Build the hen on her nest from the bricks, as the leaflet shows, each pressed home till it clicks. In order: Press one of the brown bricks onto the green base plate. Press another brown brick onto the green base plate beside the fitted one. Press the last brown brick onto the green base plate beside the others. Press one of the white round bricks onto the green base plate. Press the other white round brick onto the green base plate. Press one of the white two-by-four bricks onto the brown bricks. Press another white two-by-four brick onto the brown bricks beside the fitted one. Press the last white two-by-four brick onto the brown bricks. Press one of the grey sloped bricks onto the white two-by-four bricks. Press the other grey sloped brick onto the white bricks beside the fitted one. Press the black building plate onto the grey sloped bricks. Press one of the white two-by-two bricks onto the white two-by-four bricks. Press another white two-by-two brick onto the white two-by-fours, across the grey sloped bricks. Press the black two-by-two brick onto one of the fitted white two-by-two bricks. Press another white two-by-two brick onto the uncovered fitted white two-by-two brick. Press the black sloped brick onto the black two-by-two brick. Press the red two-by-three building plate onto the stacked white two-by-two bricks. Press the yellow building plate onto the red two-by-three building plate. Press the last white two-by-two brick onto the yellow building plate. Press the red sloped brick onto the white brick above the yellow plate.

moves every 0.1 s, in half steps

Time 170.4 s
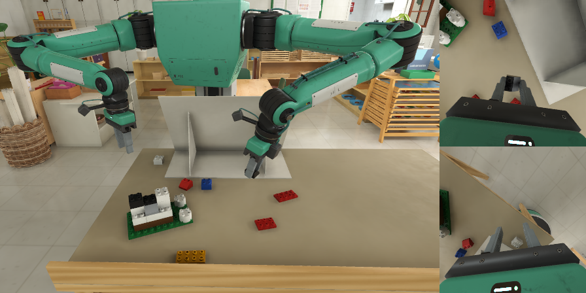C527 R423594430500600500428500569046e341524472 L522601404478596516558500581031e615517430

L402482461498520500500
L402480459498522500500
L402480461500522500500
L400480459500520502500
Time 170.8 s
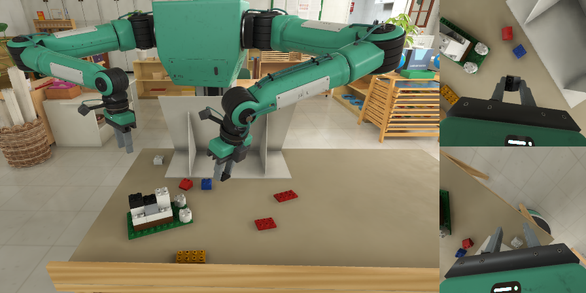C527 R423594430500600500428500569046e341524472 L498596394481596520572500569031e596518414

L400482459498520502500e400500447
L402482461498520500500e395496452
L402482459498520500500e389498457
L404482460498520500500
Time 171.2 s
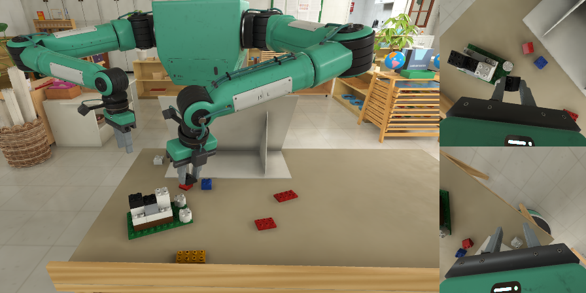C527 R422594430500600500428500569046e341524472 L476593384484596523582500557031e573518404

L402480459500520500500
L402482459500520500500
L406486462498520502500e387502487
L418490465498520502500
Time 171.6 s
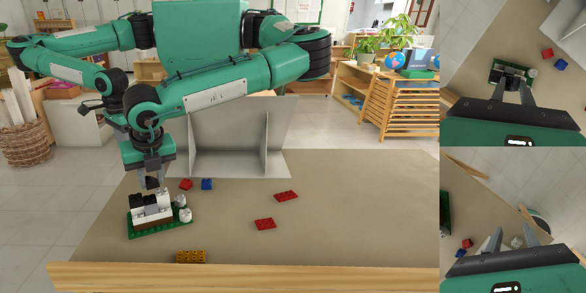C527 R422594430500600500428500569046e341524472 L455590376488596525590500544031e549518399

L437500472498518500500
L460512483498512500500
L483512492498506502500
L498504498
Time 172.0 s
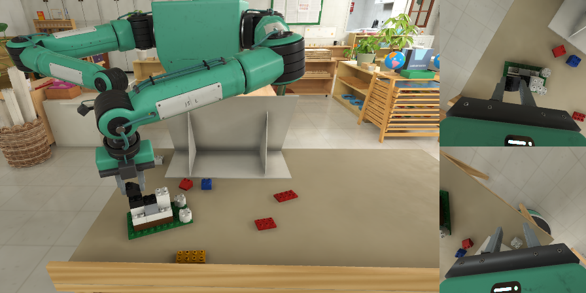C527 R422594430500600500428500569046e341524472 L447591372490596526593500536031e535520400

L502498502
L502498502500500500500
L502498502
hold
hold
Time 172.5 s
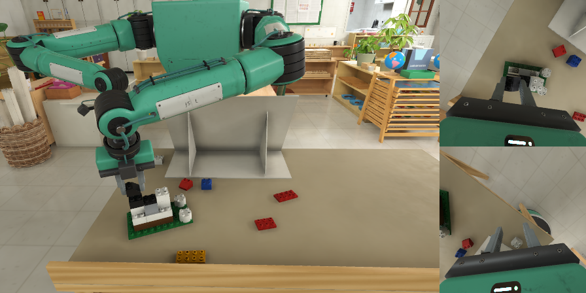C527 R422594430500600500428500569046e341524473 L447591372490596526593500536031e535520400

hold
hold
hold
hold
L504498501
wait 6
L501506504
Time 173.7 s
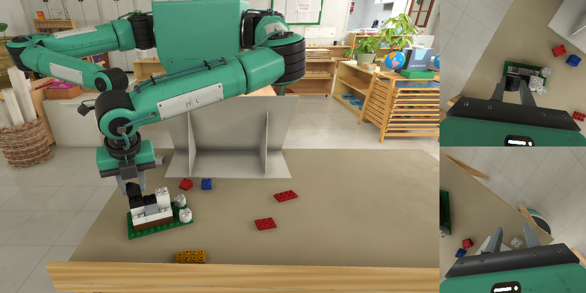C527 R422594430500600500428500569046e341524473 L448591372490596526593500536031e535520400

L499514506500502500500
L499514504
L502508502
L502506502
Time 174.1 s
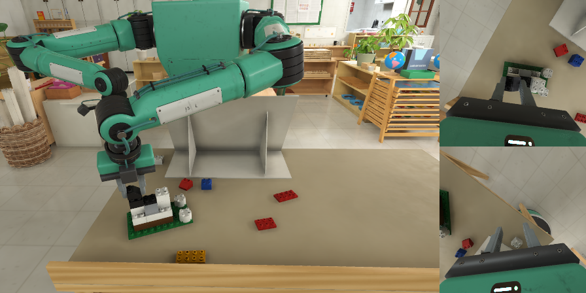C527 R422594430500600500428500569046e341524473 L447594373490596526594500535031e535522400

L502504502
L502504502
L502506502
L502512502
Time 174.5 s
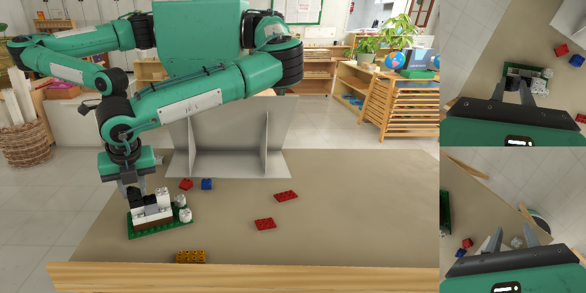C527 R422594431500600500428500569046e341524473 L447595373490596526593500535031e535523400

L501520504
L501526504
L501532504
hold
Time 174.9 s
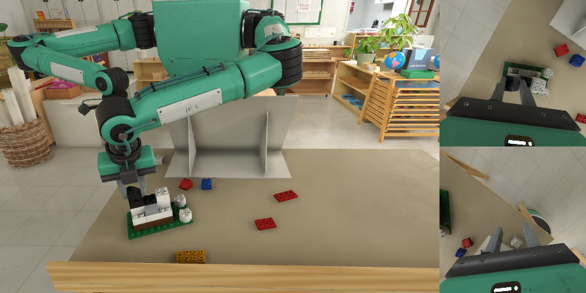C527 R423594431500600500428500569046e341524472 L447595373490596526593500535031e534523400

L501534504
hold
hold
L501516504e496498499
L504500502e500492498
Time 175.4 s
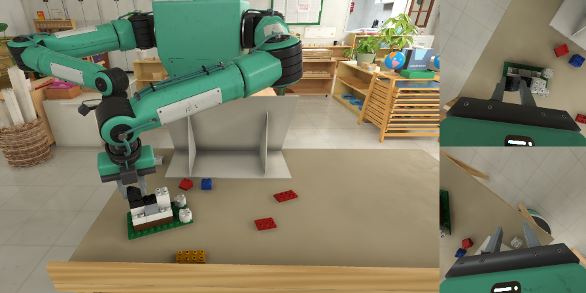C527 R422594430500600500428500569046e341524472 L447595373490596526593500536031e534522400

L504494501
L504492501
hold
L504496502
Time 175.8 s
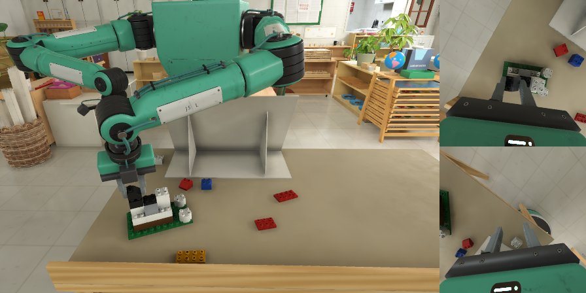C527 R422594430500600500428500569046e341524473 L447594373490596526593500536031e535522400

L502502502
L502506500
L502506502
L502504502
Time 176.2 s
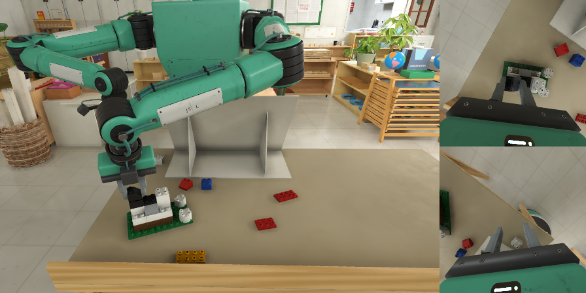C527 R422594430500600500428500569046e341524473 L448595372490596526593500536031e535522400

L501510504
L501516504
L501522504
L501524506
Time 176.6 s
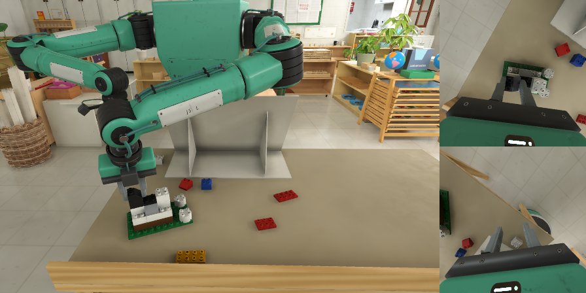C527 R423594431500600500428500569046e341524472 L448596372490596526593500536031e534523400

L501524506
hold
hold
L501512504
L502502502500500500511
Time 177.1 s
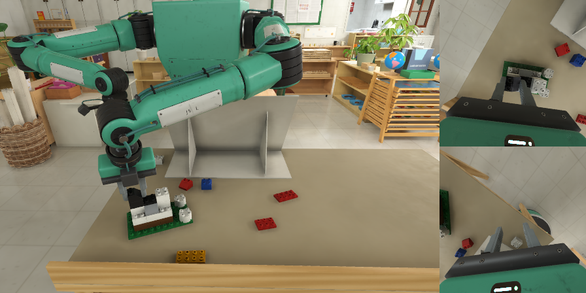C527 R423594431500600500428500569046e341524472 L448596372490596526593500536031e534523400

L502498502
hold
hold
L504492502
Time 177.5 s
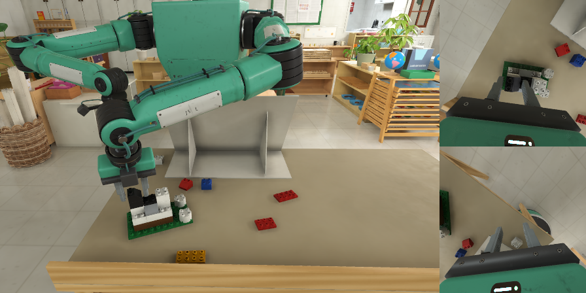C527 R422594430500600500428500569046e341524473 L447596372490596526593500536042e534523400

L504470501498494500500
L504444499496488499500e509466495
L513426492496478499500e523456495
L527428481494468497504e533456496
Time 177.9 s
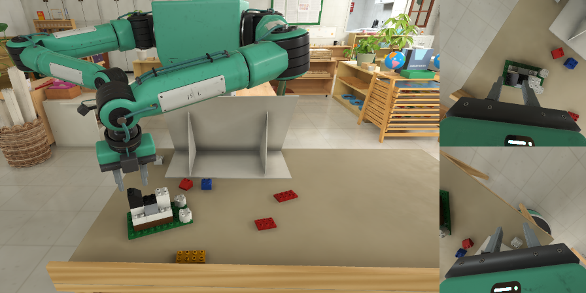C527 R422594430500600500428500569046e341524473 L449586371488597523590500544042e538516399

L548456468495464495500e546470500
L566486460495464495500e552488501
L577512466495464495500e558496501
L580522476495464495500
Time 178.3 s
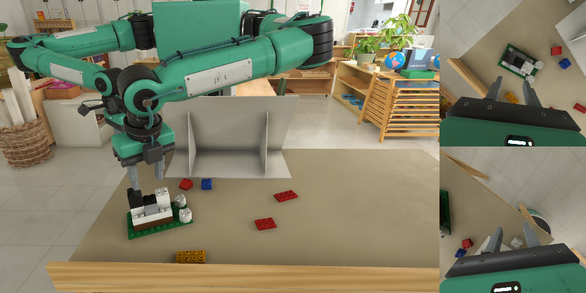C527 R422594430500600500428500569046e341525473 L461581364487598515574500567046e550512399

L582524486495464495500
L585528497497464496500
L586530503497464496500
L586528507497464494500e566498517
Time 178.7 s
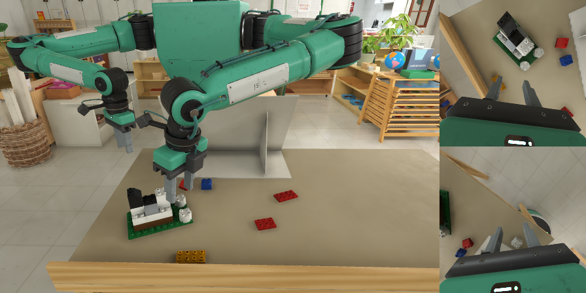C527 R423594430500600500428500569046e341524473 L480588362487599508553500585046e567513402

L583528511497464494500e562492518
L581526514497464494500
L583528517499464492500
L583526517499464492500
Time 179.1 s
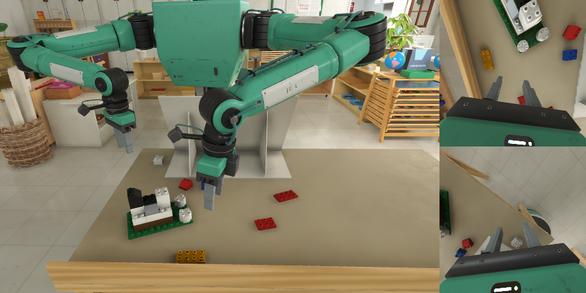C527 R423594431500600500428500569046e341524473 L498594364491600503527500596046e581512407

L585526517499464494500
L582526519499464494500e553504527
L580528518499464492500e543500524
L577530516501464492500
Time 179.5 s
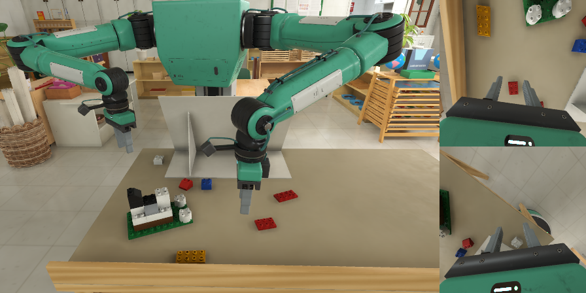C527 R423594430500600500428500569046e341524473 L516600368496600500500500600046e594512413

L563530514501466492500
L547528512501470494500
L525516507501482496500
hold
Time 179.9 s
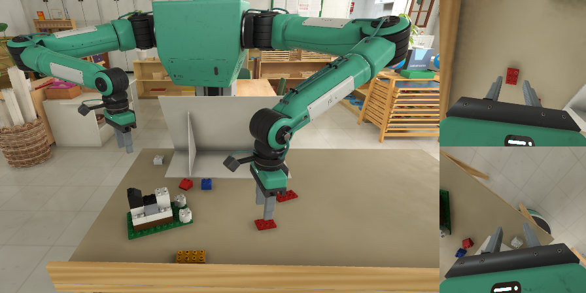C527 R423594430500600500428500569046e341524473 L527606370500600500478500598046e599514416

hold
hold
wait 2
L498498502
hold
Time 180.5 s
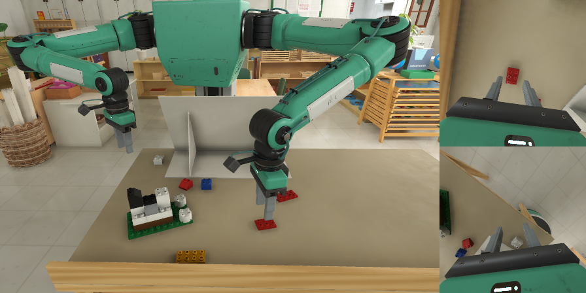C527 R423594430500600500428500569046e341524472 L527606370500600500478500598046e599514416

L498498502
hold
hold
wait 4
L500514502
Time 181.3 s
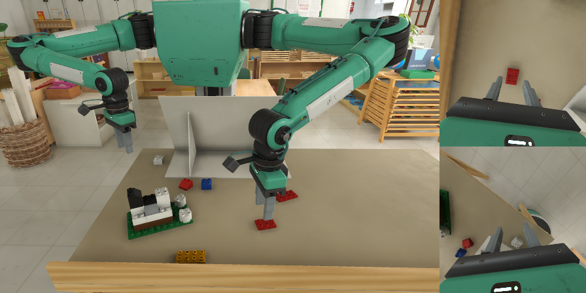C527 R423594430500600500428500569046e341524473 L527607370500600500479500598046e599514416

L500532500500498500500
L500544500
L500544502e485520492
L499532504e487510492
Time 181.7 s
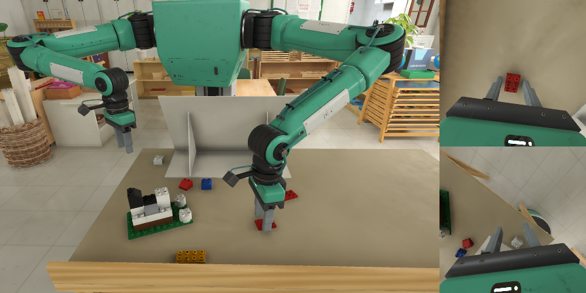C527 R423594430500600500428500569046e341524473 L527616370500600500478500597046e597518415

L502516502
hold
L500500502
L500498502500500500471
L500498502
